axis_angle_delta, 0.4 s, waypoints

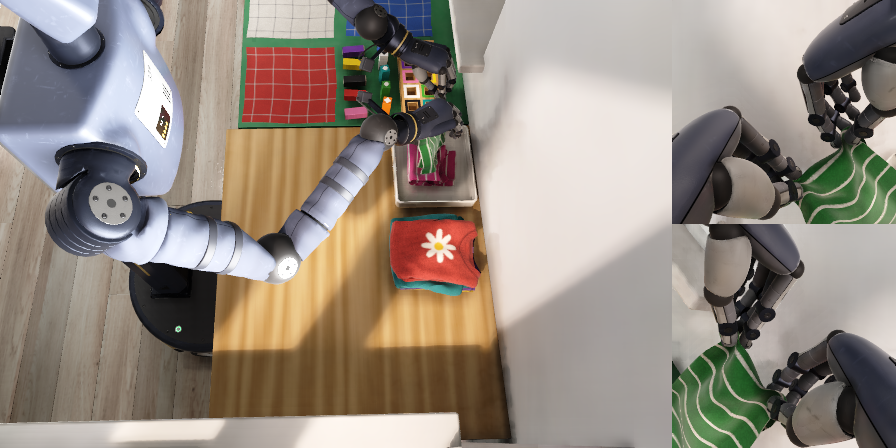R 667 100 973, 44 15 -88, 76 47 46, 0, tips 19 46 121, 25 59 126, 4 56 125, -13 50 122, -27 52 109. L 668 179 983, 42 -25 -87, -81 34 -48, 0, tips 15 -38 126, 22 -51 126, 3 -48 126, -13 -46 122, -28 -49 109. Base. Camera 403 -534 1985, 2 37 -93, 100 -3 1

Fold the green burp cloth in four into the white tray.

right position: -0.1 -0.2 -1.1; thumb: 0.0 2.2 -1.2; index: -0.5 -2.0 -0.8; middle: 0.0 -0.8 -0.3; ring: 0.0 0.0 0.0; little: 0.0 0.0 0.0
left position: 0.0 -0.1 -1.3; rotation: 0.06 -1.00 0.01 0.5; thumb: 0.3 -3.6 -1.8; index: -0.3 2.0 -0.9; middle: 0.2 0.9 -0.5; ring: 0.0 0.0 0.0; little: 0.0 0.0 0.0
base: 0.0 0.0 0.0
